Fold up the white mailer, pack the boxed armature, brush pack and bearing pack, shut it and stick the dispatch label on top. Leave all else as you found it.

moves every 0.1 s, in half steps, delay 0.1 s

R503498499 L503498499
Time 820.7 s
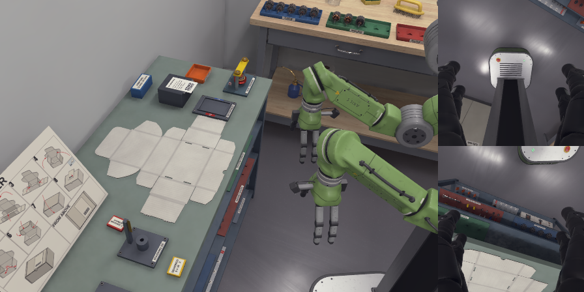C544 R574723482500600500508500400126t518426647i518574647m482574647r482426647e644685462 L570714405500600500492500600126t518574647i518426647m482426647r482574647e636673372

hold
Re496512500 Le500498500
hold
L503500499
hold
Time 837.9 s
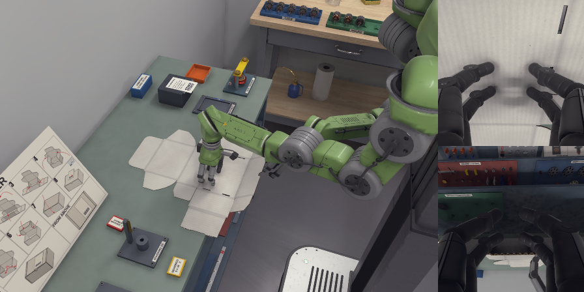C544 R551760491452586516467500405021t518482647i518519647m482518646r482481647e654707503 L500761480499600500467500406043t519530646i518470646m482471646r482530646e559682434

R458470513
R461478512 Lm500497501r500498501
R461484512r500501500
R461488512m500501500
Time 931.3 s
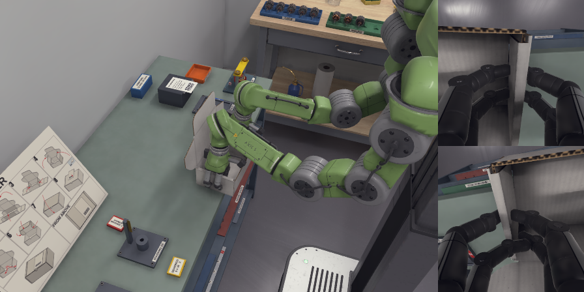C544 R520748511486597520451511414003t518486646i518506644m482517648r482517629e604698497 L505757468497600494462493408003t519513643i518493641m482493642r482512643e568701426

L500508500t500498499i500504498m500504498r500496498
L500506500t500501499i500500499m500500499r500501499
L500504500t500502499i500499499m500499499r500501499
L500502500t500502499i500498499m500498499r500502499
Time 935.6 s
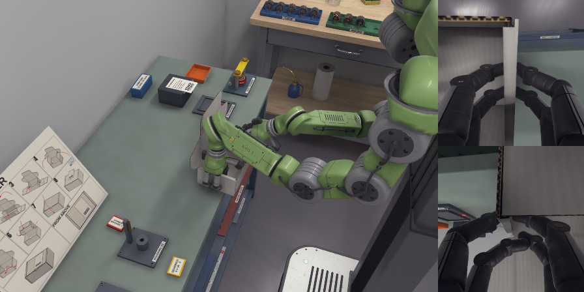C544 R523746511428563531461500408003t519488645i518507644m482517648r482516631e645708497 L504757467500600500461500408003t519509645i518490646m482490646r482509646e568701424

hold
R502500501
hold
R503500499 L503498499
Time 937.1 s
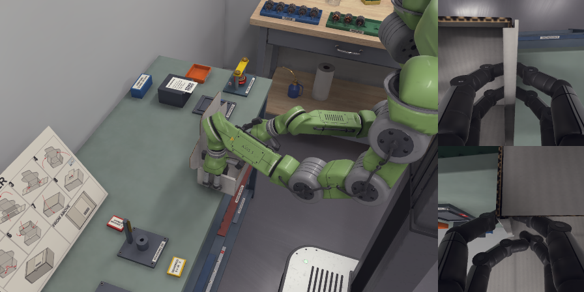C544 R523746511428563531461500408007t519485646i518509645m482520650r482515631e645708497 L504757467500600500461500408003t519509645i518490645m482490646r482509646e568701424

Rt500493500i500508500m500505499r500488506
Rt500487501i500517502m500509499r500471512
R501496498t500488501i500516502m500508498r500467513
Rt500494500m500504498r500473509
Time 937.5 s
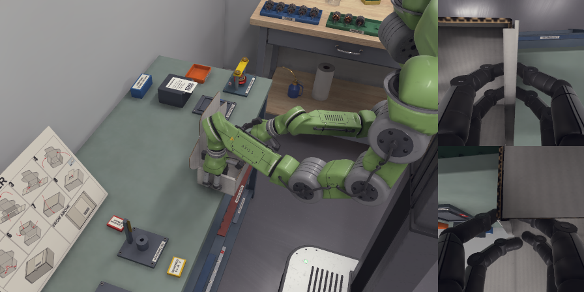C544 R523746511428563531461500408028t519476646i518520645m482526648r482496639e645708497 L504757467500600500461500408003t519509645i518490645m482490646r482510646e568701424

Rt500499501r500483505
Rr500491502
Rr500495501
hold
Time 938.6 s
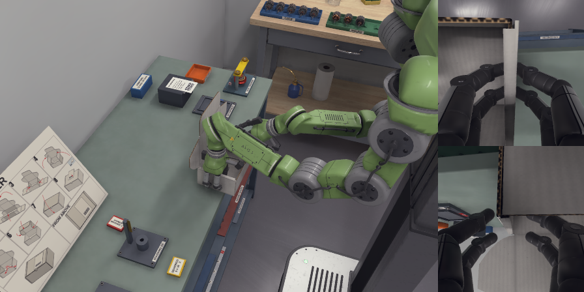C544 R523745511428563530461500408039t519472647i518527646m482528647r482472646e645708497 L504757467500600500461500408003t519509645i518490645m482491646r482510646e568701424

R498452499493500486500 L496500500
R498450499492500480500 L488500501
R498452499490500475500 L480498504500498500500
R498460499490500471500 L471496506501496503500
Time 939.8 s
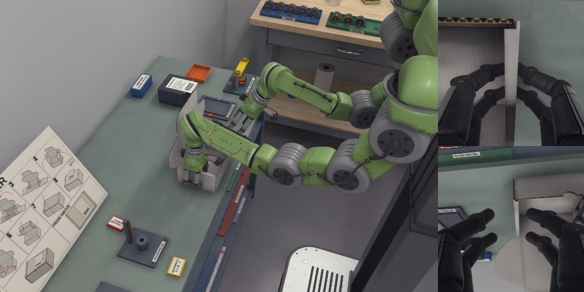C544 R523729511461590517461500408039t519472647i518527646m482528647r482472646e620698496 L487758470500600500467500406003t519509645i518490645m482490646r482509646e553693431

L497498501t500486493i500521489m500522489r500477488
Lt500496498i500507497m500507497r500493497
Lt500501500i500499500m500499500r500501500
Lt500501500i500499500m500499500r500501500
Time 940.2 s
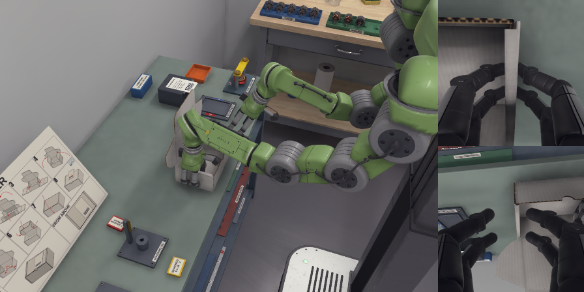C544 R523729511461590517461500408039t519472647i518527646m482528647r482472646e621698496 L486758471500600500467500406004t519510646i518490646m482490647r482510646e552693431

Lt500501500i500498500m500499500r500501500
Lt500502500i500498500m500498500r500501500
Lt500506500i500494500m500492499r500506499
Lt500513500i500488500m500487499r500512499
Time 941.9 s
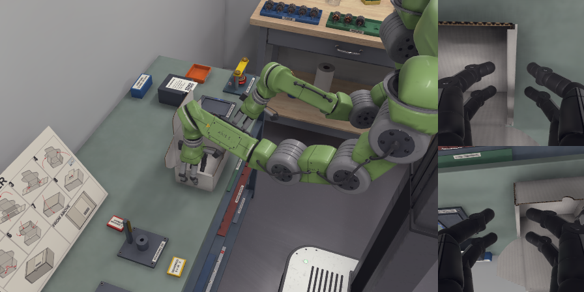C544 R523729511461590517461500408039t519472647i518527646m482528647r482472646e621698496 L486747471499600500467500406040t519528647i518471647m482472647r482528647e552690431

hold
hold
R511504527500498500500t500497499i500504500m500503500r500497500 L501474498
R519508558499498497500t500492499i500510500m500508500r500491500 L503450499
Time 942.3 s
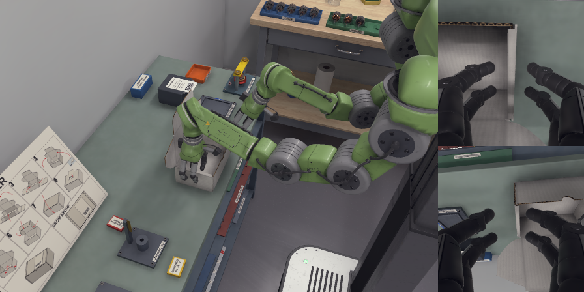C544 R523729511460590516461500408040t519471647i518527646m482528647r482472646e621699497 L486747471500600500467500406040t519528647i518471647m482472647r482528647e552690431

R519506573499498497500t500487500i500514501m500514500r500486500 L502446501
R510502578499496497500t500484500i500517500m500517500r500483500 L503454499t499502500i500499500m500498500r500502500
R497502585499496497500t500483500i500518500m500518500r500482500 L501458494t499508500i500493500m500493500r500508500
R483500592500496496500t500482500i500519500m500518500r500482500 L503462484t500512500i500489500m500489500r500512500
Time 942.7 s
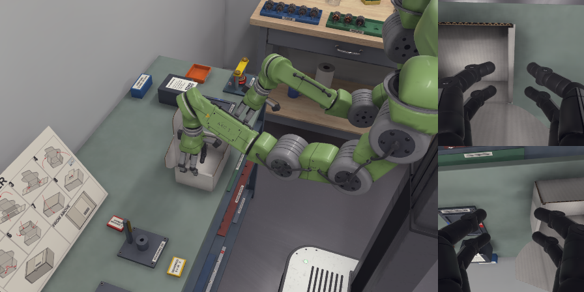C544 R526731528462591514464499407071t519456647i518543647m482544647r482456647e619699500 L486736471499600500467500406042t518529647i518471647m482471647r482529647e551686431

R469498598500496496500t500486500i500515500m500514500r500485500 L506464465
R456494603500496496500r500491500 L507464443
R440492602502496496500 L509464420r500502500
R425488597501496498500 L514468400
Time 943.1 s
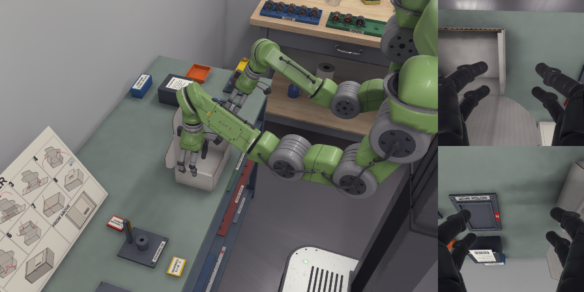C544 R518731550465593512467499406105t519439647i518560647m482560647r482440647e603694511 L487728462499600500467500406062t519540647i518461647m482461647r482539647e554685425

R414486588501496498500e446478539 L516474386e528484445
R408484578501496498500e454488531 L515480381e533472445
R403484569500498496500 L515486379e531476448
R402484558498498495500 L516492386499500497500e526484455
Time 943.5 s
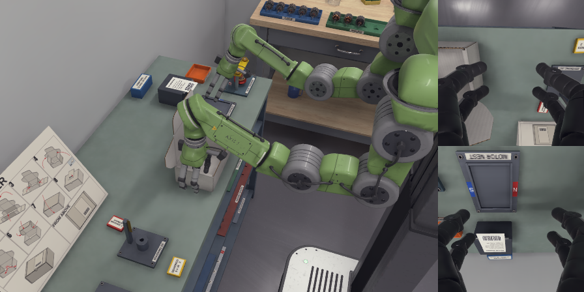C544 R499729568466593510470500405105t519439647i518561647m482560647r482439647e582684525 L490723438499600501467500406063t519540647i518461647m482461647r482539647e562682413

R411480544501498498500 L513494398e520490463
R424486535e427408538 L512498408
R448486522502498501500 L510498436
R480488506 L507498472
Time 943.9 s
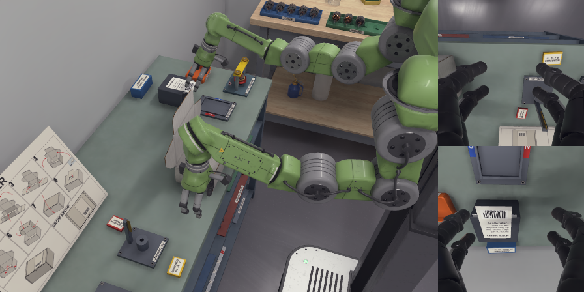C544 R481726578469595508472499404106t519439647i518561647m482560647r482439647e567664534 L492721417499600501467500406063t519540647i518461647m482461647r482539647e566681407

hold
R502498496
hold
hold
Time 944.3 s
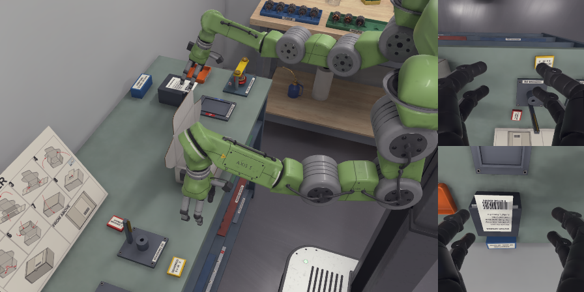C544 R479725579469595509472500404106t519439647i518561647m482560647r482439647e566664534 L492721415500600500466500406063t519540647i518461647m482461647r482539647e566681406

R504498497502502501500 L501500498 B500499501
R507498499 B500499502
R508498502 B500499503
R509496504500502500500 B500498504
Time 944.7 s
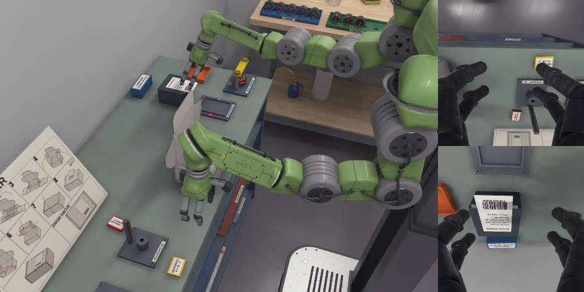C544 R479726579468594509472500404106t519439647i518561647m482560647r482439647e567665534 L492722415500600500467500406063t519540647i518461647m482461647r482539647e566681406

R510498502 B500497505
R511498505500502500500 B500497505
R514498507 B500496506
R514498507500504500500 B500496507
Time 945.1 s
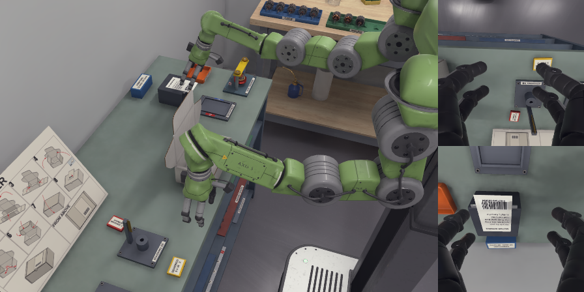C544 R479726579468594509472500404106t519439647i518561647m482560647r482439647e567666534 L493722414500600500468500405063t519540647i518461647m482461647r482539647e568681407

R516498508 B500495508
R518498509500504500500 B500495509
R518498509500504500500 B500494511
R519500511500504500500 B500494511
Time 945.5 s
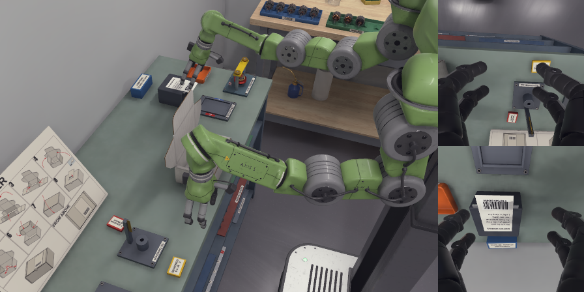C544 R479726579468594509472500404106t519439647i518561647m482560647r482439647e567668535 L494722413500600500470500404063t519540647i518461647m482461647r482539647e569681407

R521498512500506500500 B499493512
R523498513500506500500 B499493512
R524498514500504500500 B500493513
R524498514500506500500 B500492514
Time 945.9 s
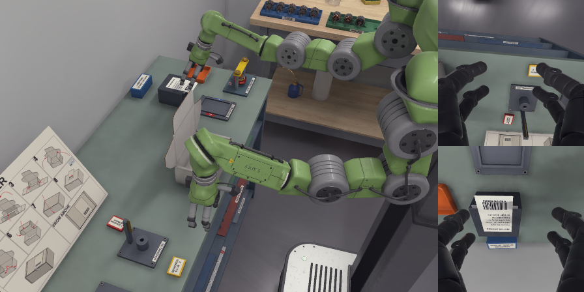C544 R480726579469594509472500404106t519439647i518561647m482560647r482439647e568670536 L497722410500600500474500403063t519540647i518461647m482461647r482539647e571681407

R524500514500506500500 B500491515
R525498516500506500500 B500491516
R527498517500506500500 B500491517
R527498517500508500500 B500491517
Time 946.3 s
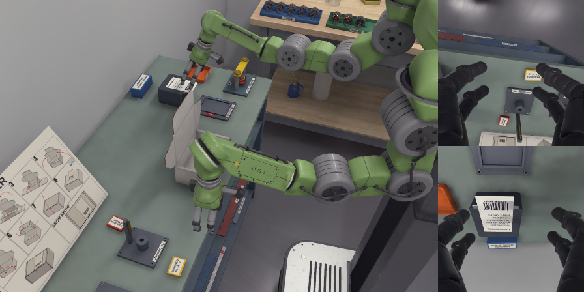C544 R479726579468594509472500404106t519439647i518561647m482560647r482439647e568673537 L500722407500600500479500402063t519540647i518461647m482461647r482539647e575681408

R530498516500508500500 B500490517
R531498519500508500500 B500490518
R532498522500508500500 B499489519
R533498520500508500500 B499489520
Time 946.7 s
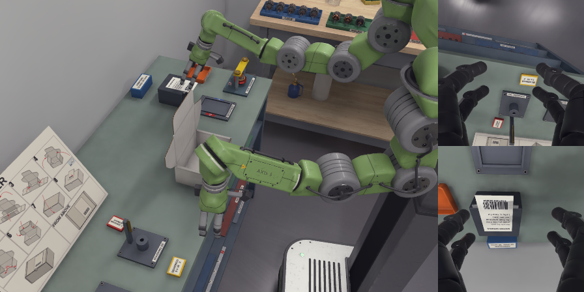C544 R480726579468594509471500404106t519439647i518561647m482560647r482439647e568675538 L503722405500600500483500401063t519540647i518461647m482461647r482539647e577681409

R534498521500508500500 B500489521
R534498523500508500500 B500488521
R533500520500508500500 B500488521
R534500523500508500500 B500488522
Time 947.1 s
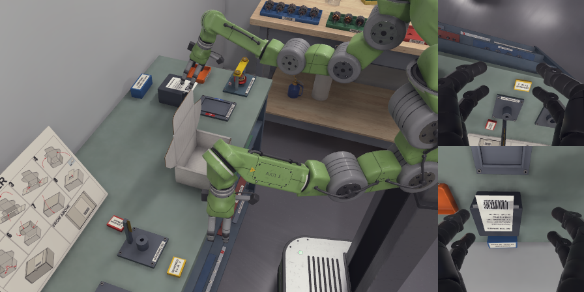C544 R480725579468594509471500404106t519439647i518561647m482560647r482439647e569679540 L508722401500600500490500400063t519540647i518461647m482461647r482539647e582681410

R537498524501508498500 B500488522
R538498522501510498500 B500487523
R537498524500510500500 B500487523
R537500524500510500500 B499487523
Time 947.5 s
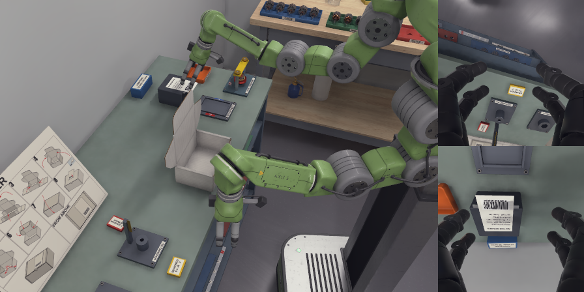C544 R480726579468594510471500404106t519439647i518561647m482560647r482439647e569681541 L513722397500600500497500400063t519540647i518461647m482461647r482539647e586681412

R539498525500510500500 B499487523
R540498523500508500500 B500486524
R539498525500508500500 B500486525
R538500527500510500500 B500486525
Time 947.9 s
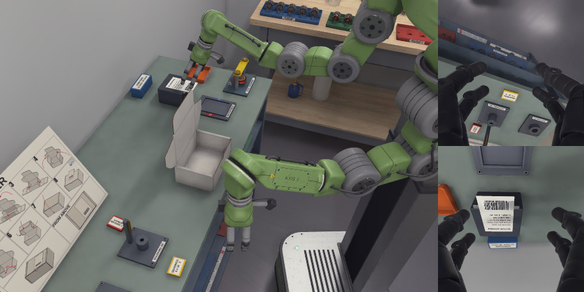C544 R480725579468594509472500404106t519439647i518561647m482560647r482439647e569684543 L519721394500600500505500400063t519540647i518461647m482461647r482539647e591681414

R539500525500510500500 B500486525
R541498526501510498500 B500486525
R541498526501510498500 B500486525
R541498526500512500500 B500486525
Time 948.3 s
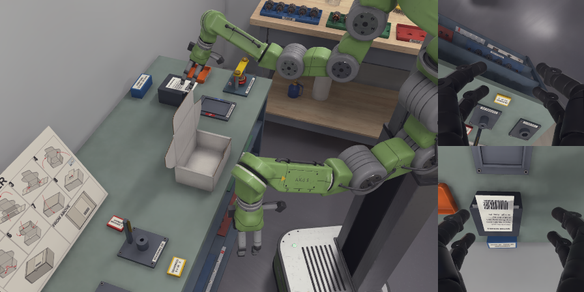C544 R480726579468594509472500404106t519439647i518561647m482560647r482439647e569686544 L524721392500600500512500401063t519540647i518461647m482461647r482539647e595681417

R541498526500510500500 B499486525
R541500526498510499500 B499486525
R541498526500510500500 B500486525
R540498528501510498500 B500486525
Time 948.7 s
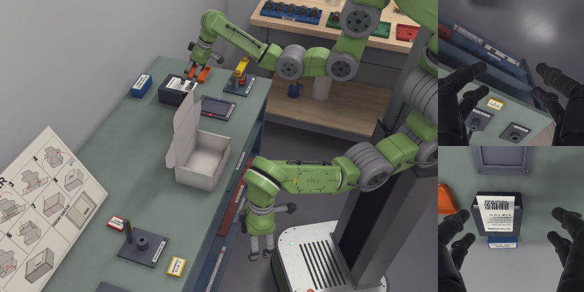C544 R480726579468594509472499404106t519439647i518561647m482560647r482439647e569688546 L531721389500600500520500402063t519540647i518461647m482461647r482539647e599681420

R538498527501510498500 B500486525
R539500525500510500500 B500486525
R541500526500510500500 B500486525
R541500526500510500500 B500486525
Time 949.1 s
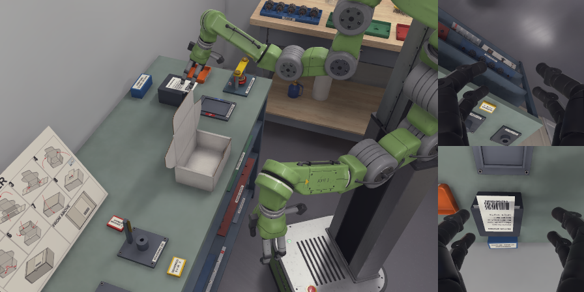C544 R480726579468594509472500404106t519439647i518561647m482560647r482439647e569690547 L537722387500600500527500404063t519540647i518461647m482461647r482539647e603681423

R539498525500510500500 B500486525
R539498525500510500500 B500486524
R537498524500510500500 B499487524
R537500524501510498500 B499487524
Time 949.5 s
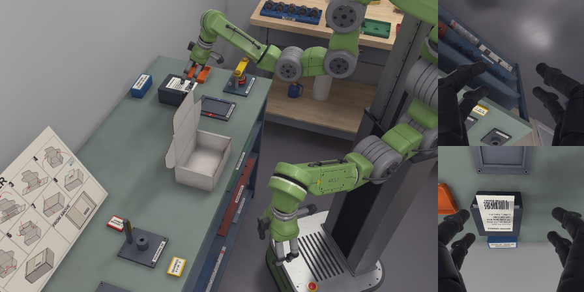C544 R480726580468594509472500404106t519439647i518561647m482560647r482439647e569691548 L543721386500600500534500406063t519540647i518461647m482461647r482539647e606681426

R537498524501510498500 B500487523
R537498524500510500500 B500487522
R535498523500508500500 B500487523
R535498523500508500500 B500487522
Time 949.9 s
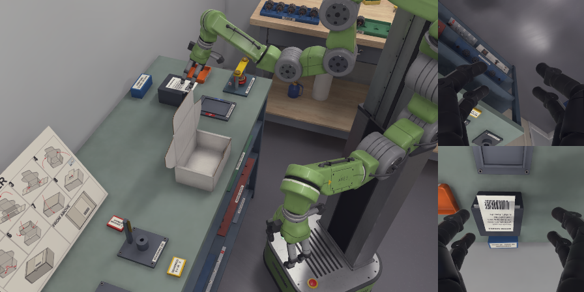C544 R480726579468594509471500404106t519439647i518561647m482560647r482439647e568692549 L550722385500600500541500409063t519540647i518461647m482461647r482539647e609681429

R535500523500508500500 B500488521
R535500523501510498500 B500488521
R534498523501508498500 B500489521
R532498522500508500500 B500489520
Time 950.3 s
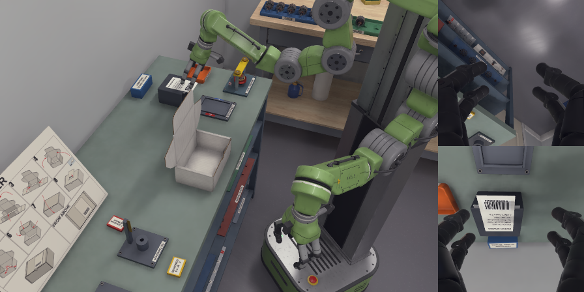C544 R480726580468594509471500404106t519439647i518561647m482560647r482439647e568693549 L555721384500600500547500412063t519540647i518461647m482461647r482539647e612681433

R531500519500508500500 B499489519
R531498519500508500500 B499489519
R530498521500508500500 B500490518
R528500520500506500500 B500490517
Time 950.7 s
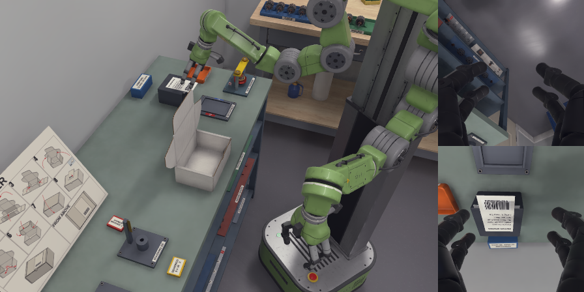C544 R480726580468594509471500404106t519439647i518561647m482560647r482439647e568694550 L560721384500600500552500414063t519540647i518461647m482461647r482539647e614681436

R525500516500506500500 B500491517
R526498515501506498500 B500491516
R525496516501506498500 B500492515
R524498516500506500500 B500492515
